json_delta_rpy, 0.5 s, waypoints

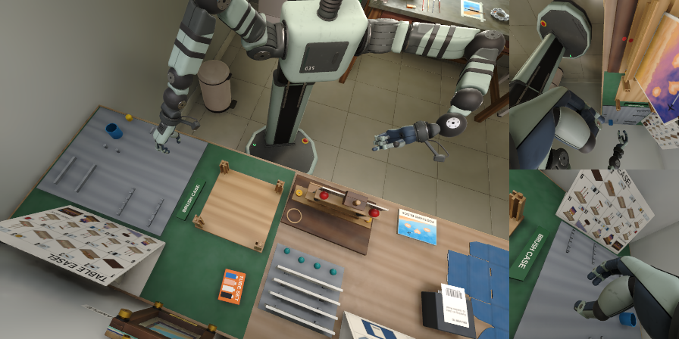R 338 -552 196, -8 8 -99, 56 -82 -12, 38, tips 13 14 104, 20 65 105, 5 64 105, -8 34 56. L 469 111 306, 27 -96 -6, 54 10 84, 0, tips 18 -37 68, 14 -40 105, 5 -37 63, -8 -34 56. Base. Camera 806 -331 962, -41 7 -91, 11 99 3

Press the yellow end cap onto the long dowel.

{"right": {"position": {"x": -134.2, "y": -137.7, "z": -62.9}, "rotation": {"roll": -2.6, "pitch": -2.4, "yaw": -8.2}, "thumb": {"thumb_x": 0.1, "thumb_y": 0.3, "thumb_z": 0.0}, "index": {"index_x": 0.2, "index_y": -0.6, "index_z": 0.0}, "middle": {"middle_x": 0.0, "middle_y": 0.7, "middle_z": 0.1}, "ring": {"ring_x": 0.0, "ring_y": 0.0, "ring_z": 0.1}}, "left": {"position": {"x": -1.1, "y": -1.4, "z": 0.9}, "rotation": {"roll": 0.0, "pitch": -0.1, "yaw": 0.0}, "thumb": {"thumb_x": 0.0, "thumb_y": -0.1, "thumb_z": 0.0}, "index": {"index_x": 0.0, "index_y": 0.3, "index_z": -0.1}, "middle": {"middle_x": 0.0, "middle_y": 0.0, "middle_z": -0.1}, "ring": {"ring_x": 0.2, "ring_y": 0.2, "ring_z": 0.8}}, "base": {"forward": 0.1, "left": -0.1, "turn_left": 0.0}}
